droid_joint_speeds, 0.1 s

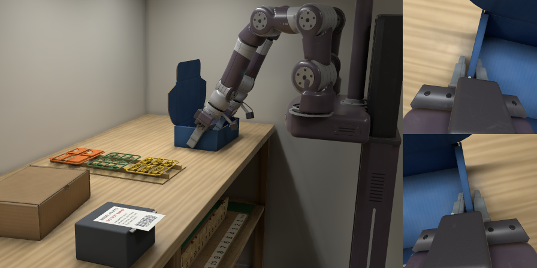R joints -13 -3 79 82 -105 15 118, 445 -157 23, 47 -14 -87, -8 -99 12, 20. L joints -23 2 77 74 -90 17 107, 463 90 23, 50 10 -86, 0 -99 -12, 21. Torso joints 666. Base. Camera -67 1620 447, 30 -92 -23, -95 -32 2

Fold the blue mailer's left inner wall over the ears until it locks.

[-0.22, 0.05, -0.11, 0.08, 0.31, 0.32, 0.09, 0.86, -0.03, -0.17, 0.02, 0.10, 0.03, 0.14, 0.00, 0.85, 0.000, 0.000, 0.000, 0.00]
